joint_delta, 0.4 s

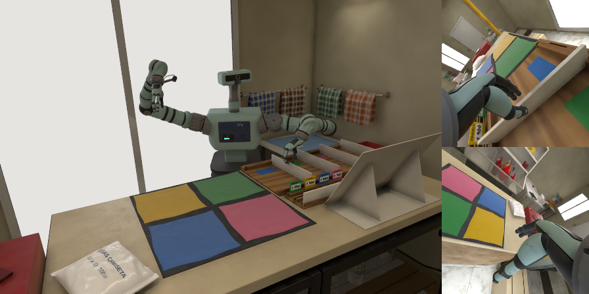R joints 107 85 -44 92 -138 135 163, 441 -332 348, 0 0 -100, 100 0 0, 81, tips 13 -10 103, 18 89 104, 3 90 105. L joints 37 82 -12 116 130 -84 5, 427 281 65, 1 -2 -100, -53 85 -2, 24, tips 12 -21 105, 18 -57 106, 4 -57 106. Torso joints 264. Base. Camera 1800 81 589, -95 -9 -31, -8 100 -5

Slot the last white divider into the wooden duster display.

L537515494490534479515501t500500500i500500499m500500500 B500500500
